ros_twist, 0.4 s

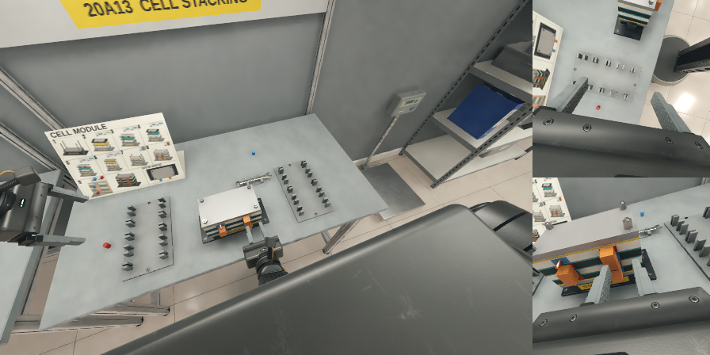R 360 -76 973, 94 -3 -34, -3 -100 0, 34. L 454 324 1172, 9 -37 -92, -100 -1 -9, 100. Base. Camera 119 -25 1600, 55 -21 -81, -35 -94 0

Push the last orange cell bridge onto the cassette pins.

right_twist: {linear: {x: 0.031, y: -0.005, z: -0.003}, angular: {x: 0.00, y: 0.00, z: 0.00}}
right_gripper: {position: 0.034}
left_twist: {linear: {x: 0.000, y: 0.000, z: 0.000}, angular: {x: 0.00, y: 0.00, z: 0.00}}
left_gripper: {position: 0.100}
cmd_vel: {linear: {x: 0.000, y: 0.000}, angular: {z: 0.000}}
